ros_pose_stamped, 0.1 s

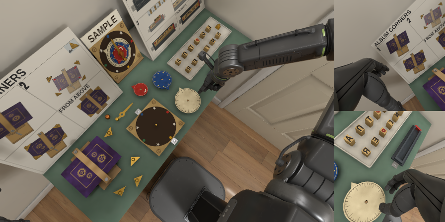R 360 -370 84, 8 56 -82, -11 -81 -57, 28, tips 13 19 104, 20 60 105, 5 60 105, -8 34 56, -18 33 50. L 524 222 255, 0 0 -100, -100 0 0, 81, tips 13 10 103, 18 -89 104, 3 -90 105, -11 -90 102, -24 -88 86. Base. Camera 347 -50 685, 11 -26 -96, -78 -62 8
right_pose: {position: {x: 0.3595, y: -0.3698, z: 0.0836}, orientation: {x: -0.952, y: 0.066, z: -0.023, w: 0.297}}
right_gripper: {position: 0.0285}
right_thumb: {thumb_x: 0.0127, thumb_y: 0.0189, thumb_z: 0.1044}
right_index: {index_x: 0.0198, index_y: 0.0598, index_z: 0.1053}
right_middle: {middle_x: 0.0052, middle_y: 0.0602, middle_z: 0.1049}
right_ring: {ring_x: -0.0081, ring_y: 0.0335, ring_z: 0.0556}
right_little: {little_x: -0.0181, little_y: 0.0327, little_z: 0.0500}
left_pose: {position: {x: 0.5236, y: 0.2216, z: 0.2554}, orientation: {x: 0.707, y: -0.707, z: -0.001, w: 0.001}}
left_gripper: {position: 0.0806}
left_thumb: {thumb_x: 0.0126, thumb_y: 0.0104, thumb_z: 0.1033}
left_index: {index_x: 0.0177, index_y: -0.0890, index_z: 0.1043}
left_middle: {middle_x: 0.0033, middle_y: -0.0895, middle_z: 0.1052}
left_ring: {ring_x: -0.0105, ring_y: -0.0901, ring_z: 0.1021}
left_little: {little_x: -0.0237, little_y: -0.0879, little_z: 0.0857}
base: {forward: 0.0000, left: 0.0000, turn_left: 0.000}

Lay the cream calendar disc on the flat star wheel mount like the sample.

right_pose: {position: {x: 0.3526, y: -0.3725, z: 0.0585}, orientation: {x: -0.929, y: 0.164, z: -0.057, w: 0.327}}
right_gripper: {position: 0.0284}
right_thumb: {thumb_x: 0.0127, thumb_y: 0.0188, thumb_z: 0.1044}
right_index: {index_x: 0.0198, index_y: 0.0592, index_z: 0.1055}
right_middle: {middle_x: 0.0052, middle_y: 0.0607, middle_z: 0.1052}
right_ring: {ring_x: -0.0082, ring_y: 0.0331, ring_z: 0.0553}
right_little: {little_x: -0.0174, little_y: 0.0328, little_z: 0.0505}
left_pose: {position: {x: 0.5235, y: 0.2216, z: 0.2556}, orientation: {x: 0.707, y: -0.707, z: 0.000, w: 0.000}}
base: {forward: -0.0001, left: 0.0001, turn_left: 0.000}
